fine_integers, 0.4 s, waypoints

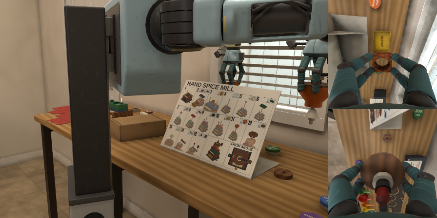R 490 -156 302, 0 0 -100, 92 39 0, 76, tips 19 -45 131, 19 47 131, -19 47 131, -19 -45 131. L 519 312 258, 0 0 -100, 89 45 0, 38, tips 18 27 130, 19 -27 131, -19 -27 131, -19 27 130. Base. Camera -150 -767 406, 31 93 -21, 95 -32 1
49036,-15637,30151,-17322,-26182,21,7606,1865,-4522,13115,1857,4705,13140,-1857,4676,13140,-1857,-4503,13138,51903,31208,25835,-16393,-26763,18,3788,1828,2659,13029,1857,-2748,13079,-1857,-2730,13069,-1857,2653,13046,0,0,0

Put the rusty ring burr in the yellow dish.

48999,-15647,30295,-17323,-26184,23,6143,1774,-1671,12805,2357,406,12239,-1357,474,12241,-1357,-502,12238,51589,31594,8483,-16302,-26884,18,2302,1830,1252,12630,1857,-219,12220,-1857,-143,12087,-1857,60,12013,-28,1,0
